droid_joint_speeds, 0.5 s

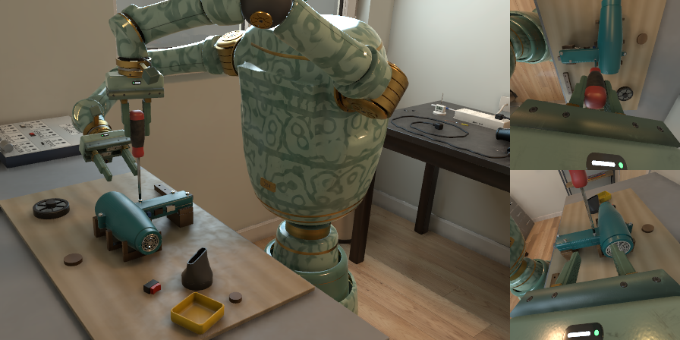R joints 78 62 -88 100 -49 56 -104, 473 -158 119, 0 91 -42, 100 1 1, 56. L joints 136 -6 -119 77 160 -85 164, 473 -65 248, 0 0 -100, 96 -29 0, 29. Torso joints 277. Base. Camera 926 902 586, -58 -72 -37, -79 61 4

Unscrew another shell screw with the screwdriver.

[0.00, 0.00, 0.00, -0.01, 0.00, 0.00, 0.00, 0.50, 0.00, 0.00, 0.00, 0.00, 0.00, -0.01, 0.00, 0.99, 0.000, 0.000, 0.000, 0.000]
